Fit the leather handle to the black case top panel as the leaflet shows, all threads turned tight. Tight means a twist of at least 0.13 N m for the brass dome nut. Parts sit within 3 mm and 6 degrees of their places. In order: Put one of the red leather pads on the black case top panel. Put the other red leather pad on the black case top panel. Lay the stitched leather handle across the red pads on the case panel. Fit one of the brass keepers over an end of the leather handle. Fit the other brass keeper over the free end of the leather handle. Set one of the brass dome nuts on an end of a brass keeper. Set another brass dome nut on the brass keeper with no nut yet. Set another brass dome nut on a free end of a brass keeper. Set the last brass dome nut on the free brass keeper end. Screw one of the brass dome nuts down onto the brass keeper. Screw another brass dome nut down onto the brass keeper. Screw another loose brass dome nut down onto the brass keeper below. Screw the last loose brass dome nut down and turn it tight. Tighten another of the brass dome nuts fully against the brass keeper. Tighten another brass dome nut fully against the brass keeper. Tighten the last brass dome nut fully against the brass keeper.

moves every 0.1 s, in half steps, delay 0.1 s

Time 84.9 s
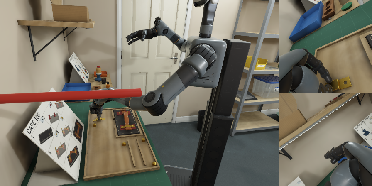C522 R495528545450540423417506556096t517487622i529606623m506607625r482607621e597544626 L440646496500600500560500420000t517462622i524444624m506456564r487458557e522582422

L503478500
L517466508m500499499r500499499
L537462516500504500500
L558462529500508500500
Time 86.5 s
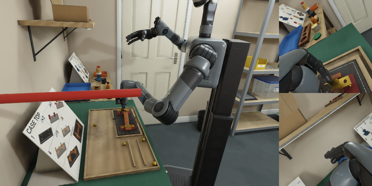C522 R495528545451540423417506556096t517487622i529606623m506607625r482607621e597544626 L477637515500600501548501412000t517461622i524444623m506455563r486457556e533589415

hold
L501502499500504500500
L501504499500508500500
L500504500500510500500
L501504501500510500500
L501506501
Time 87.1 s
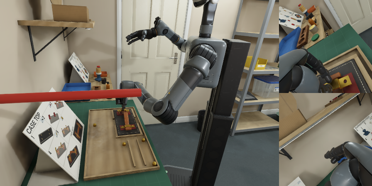C522 R495528545451540423417506556096t517487622i529606623m506607625r482607621e597544626 L478638515500600501543501410000t517461622i524444623m506455563r486457556e532588415

L500508500
L501510499
L501510499
L500508500
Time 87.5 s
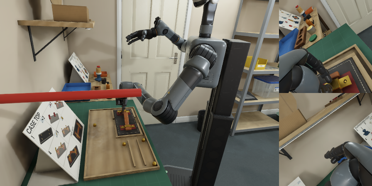C522 R495528545451540423417506556096t517487622i529606623m506607625r482607621e597544626 L478640515500600501541501409000t517461622i524444623m506455563r486457556e532588415

L500506500
L500506500
L500506500
L500504500
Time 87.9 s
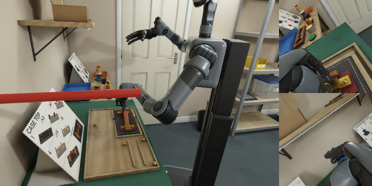C522 R495528545451540423417506556096t517487622i529606623m506607625r482607621e597544626 L478641515500600501541501409000t517461622i524444623m506455563r486457556e532588416

L500504500
L500506500
L501506499
L500500500
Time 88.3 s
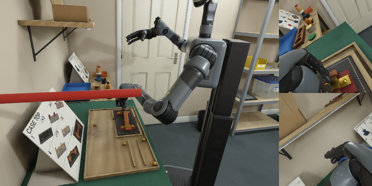C522 R495528545450540423417506556096t517487622i529606623m506607625r482607621e597544626 L478642515500600501541501409000t517461622i524444623m506455563r486457556e533589416

hold
L500500500
hold
hold
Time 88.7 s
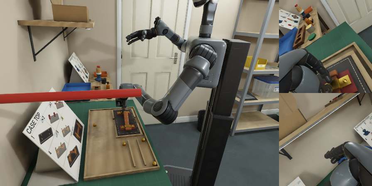C522 R495528545451540423417506556096t517487622i529606623m506607625r482607621e597544626 L478642515500600501541501409000t517461622i524444623m506455563r486457556e532589416

hold
Lt501496499m500501501r500500501
Lt500503500i500498500m500501504r500502504
Lt500511501i501491501m500499507r500503507
Lt499514502i501487502m500501509r500503508
Lt500512501m500501508r500501506
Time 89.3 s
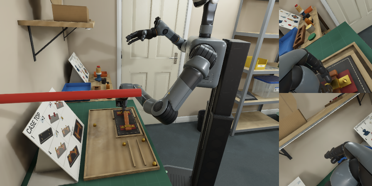C522 R495528545451540423417506556096t517487622i529606623m506607625r482607621e597544626 L478642515500600501541501409004t517467623i525439624m506455569r487460562e532589416

Lr500500504
Lt500505500i501495500
Lt499505501i500494501
Lt499505501
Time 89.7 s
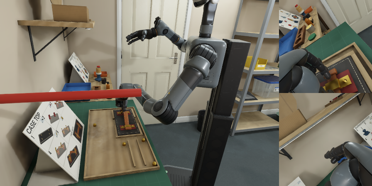C522 R495528545450540423417506556096t517487622i529606623m506607625r482607621e597544626 L478641515500600501541501409012t517474623i525434624m506456575r487460567e532588416

Lt499505501i501494501
L501502499t499506501
L500502500i501493501
L500496500t499506501
L500482500t499506501
L496466496i500497501
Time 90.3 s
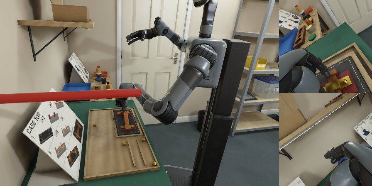C522 R495528545451540423417506556096t517487622i529606623m506607625r482607621e597544626 L478640515500600501541501409019t517478624i526429625m506456575r487460567e532588415

L490448490t500498500i500503500
L474446476500502500500
L449462452500504500500t501496499i500503499
L430482435500504500500
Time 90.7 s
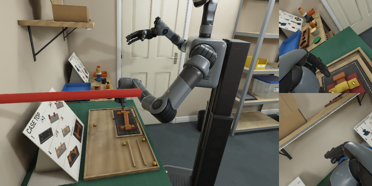C522 R495528545450540423417506556096t517487622i529606623m506607625r482607621e597544626 L474630511500600501540501409018t517477624i526430625m506456575r487460567e529583411

L419500425500504497500i500501500
L415512424500504497500
L414516423500504500500
L419518425499506501500
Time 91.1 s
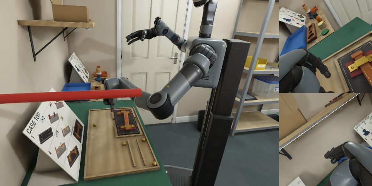C522 R495528545450540423417506556096t517487622i529606623m506607625r482607621e597544626 L456631495501600501537500407015t517475623i525431625m506456575r487460567e524576408

L424522426
L435528440500502500500
L450536454500502500500
L469538471
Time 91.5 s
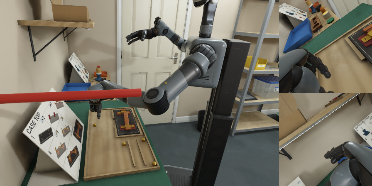C522 R495528545450540423417506556096t517487622i529606623m506607625r482607621e597544626 L440636480501600501535500406015t517475623i525431625m506456575r487460567e520574412

L487532488
L497522497499500501500
L503510500
L501504499
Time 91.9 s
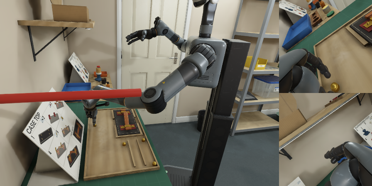C522 R495528545450540423417506556096t517487622i529606623m506607625r482607621e597544626 L437643478500600500534500406015t517475623i525431625m506456575r487460567e520575414

hold
L500500500
L500500503
L499502504
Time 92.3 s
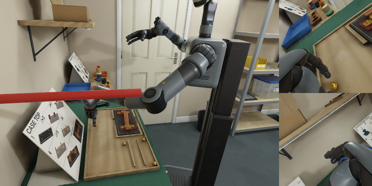C522 R495528545451540423417506556096t517487622i529606623m506607625r482607621e597544626 L437643478500600500534500406015t517475623i525431625m506456575r487460567e520575414

L497504503
L499506501
L501508501
L500508500
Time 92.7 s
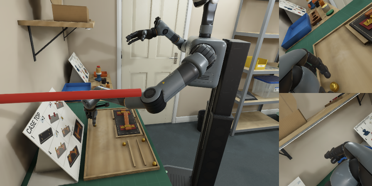C522 R495528545450540423417506556096t517487622i529606623m506607625r482607621e597544626 L437644478500600500534500406015t517475623i525431625m506456575r487460567e519575415

L500508500
L500508500
L500508500
L500508500
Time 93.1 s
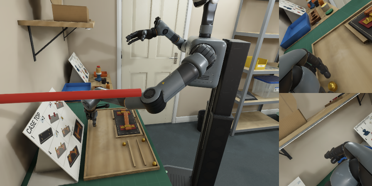C522 R495528545450540423417506556096t517487622i529606624m506607625r482607621e597544626 L437646478500600500534500406015t517475623i525431625m506456575r487460567e519576416

L500508500
L500506500
L500506500
L500506500
